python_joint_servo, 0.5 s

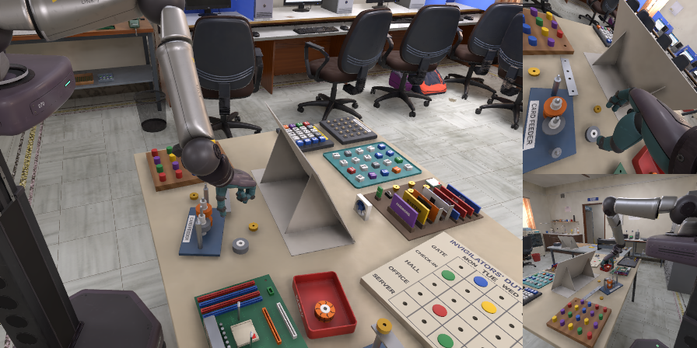R joints -21 84 -45 91 -62 -69 42, 546 0 143, -1 1 -100, 60 80 0, 59, tips 15 10 124, 24 83 125, 6 84 125, -10 40 66, -22 39 60. Torso joints 947. Camera 604 -729 749, 1 82 -57, 100 1 4
arm.servo_j([-0.360, 1.470, -0.783, 1.593, -1.088, -1.206, 0.739])
arm.gripper.move(0.059)
arm.move_thumb(0.015, 0.010, 0.124)
arm.move_index(0.024, 0.083, 0.125)
arm.move_middle(0.006, 0.084, 0.125)
arm.move_ring(-0.010, 0.040, 0.066)
arm.move_little(-0.022, 0.039, 0.060)
torso.move(0.947)

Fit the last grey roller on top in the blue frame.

arm.servo_j([-0.233, 1.705, -0.735, 1.268, -1.077, -1.148, 0.718])
arm.move_index(0.024, 0.084, 0.125)
arm.move_ring(-0.010, 0.041, 0.065)
arm.move_little(-0.021, 0.040, 0.059)
